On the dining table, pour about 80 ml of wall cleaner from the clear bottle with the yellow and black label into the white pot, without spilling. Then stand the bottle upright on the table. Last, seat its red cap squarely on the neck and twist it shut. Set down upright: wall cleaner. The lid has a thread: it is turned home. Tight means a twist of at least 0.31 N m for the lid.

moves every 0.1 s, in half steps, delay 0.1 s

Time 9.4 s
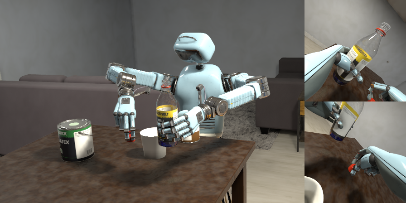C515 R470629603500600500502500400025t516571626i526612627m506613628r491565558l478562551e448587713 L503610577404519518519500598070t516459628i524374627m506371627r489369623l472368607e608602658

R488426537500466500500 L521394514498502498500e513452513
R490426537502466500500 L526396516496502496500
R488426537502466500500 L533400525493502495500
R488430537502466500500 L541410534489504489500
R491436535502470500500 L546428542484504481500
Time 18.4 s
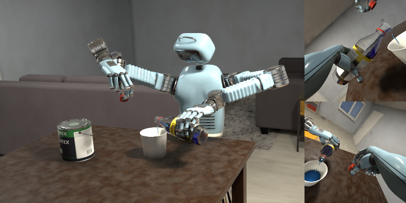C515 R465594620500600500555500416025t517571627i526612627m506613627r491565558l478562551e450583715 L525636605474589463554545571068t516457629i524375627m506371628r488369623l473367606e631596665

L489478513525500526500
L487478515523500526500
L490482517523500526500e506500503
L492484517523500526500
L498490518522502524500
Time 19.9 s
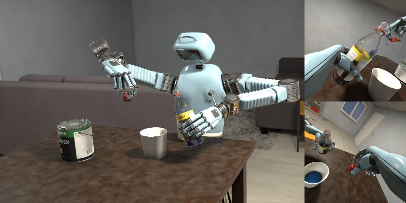C515 R469595621500600500559500419025t516571627i526612627m506613627r491565558l478562551e450583714 L526634622417553518532517593068t516457629i524375627m506371628r488369623l472368606e647614672

R590496513500474500500e513494489 L515502527522500524500e522530518
R598494515500472500500e516496480 L513514529522502524500e520546520
R598494513500470500500e522498476 L511528527522502524500e518562522
R598496513500470498500e525498471 L508546519516500517500e510568519
R600496514500470498500e529498467 L505558512509500509500
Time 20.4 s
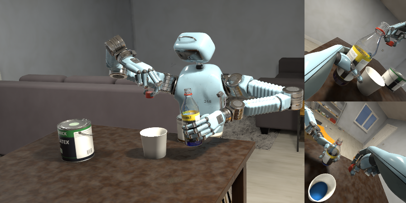C515 R493593624499600500577500436025t516571627i526612627m506613627r491565558l478562551e454581710 L529636629408527528530503595068t516457629i524375627m506371628r488369623l472368606e653626678

R600494514500470500500e535494466 L501550506
R598494515500470500500 L500534502
R596498515500472498500 L500524502
R590502511500472498500 L500518500
R571518509500478500500
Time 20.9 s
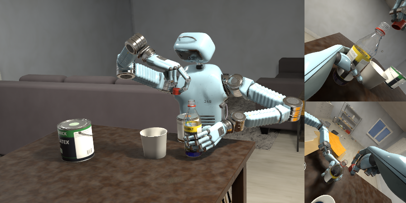C515 R521592627500600500592500460025t516571627i526612627m506613627r491565558l478562551e464581700 L530648631407522530530501595068t516457629i524375627m506371628r488369623l472368606e653639681

R547532508500486500500
R523532506 L500500502
R506522503500498498500e492508501
R500512502e494502503
hold
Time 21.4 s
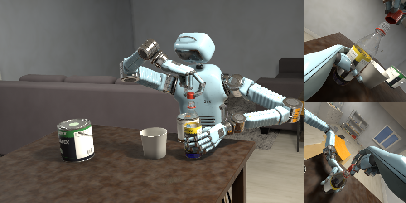C515 R532599629500600500596500472025t516571627i526612627m506613627r491565558l478562551e467584696 L530649631407522529530501595068t516457629i524375627m506371628r488369623l472368606e653640681

hold
hold
hold
hold
hold
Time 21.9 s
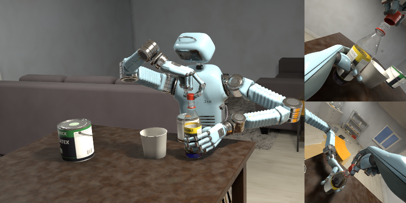C515 R532599629500600500596500472025t516571627i526612627m506613627r491565558l478562551e466584696 L530649631407522529530501595068t516457629i524375627m506371628r488369623l472368606e653640681

hold
hold
hold
hold
hold
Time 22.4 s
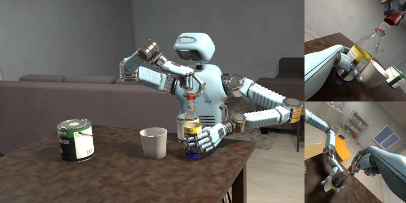C515 R532599629500600500596500472025t516571627i526612627m506613627r491565558l478562551e466584696 L530649631407522529530501595068t516457629i524375627m506371628r488369623l472368606e653640681

hold
hold
hold
hold
hold
